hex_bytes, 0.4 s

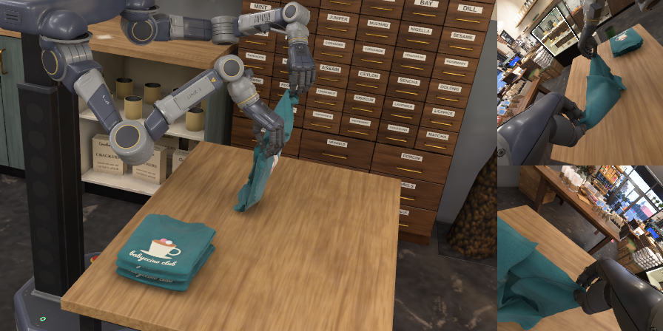R 105 631 1381, 1 100 0, 97 -1 -25, 2, tips 16 42 121, 20 59 125, 4 59 124, -13 55 122, -28 56 109. L 189 568 1693, 0 100 -1, -20 1 98, 0, tips 15 -43 122, 21 -58 125, 4 -54 124, -12 -52 122, -27 -53 109. Base. Camera 1642, 4 44 90, 100 -9 0

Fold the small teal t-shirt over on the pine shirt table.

78A840625800800800FFF8008008008008008008008008008008008008008008007BC7E77258137F07A1FFF800800800800800800800800800800800800800800800800800800
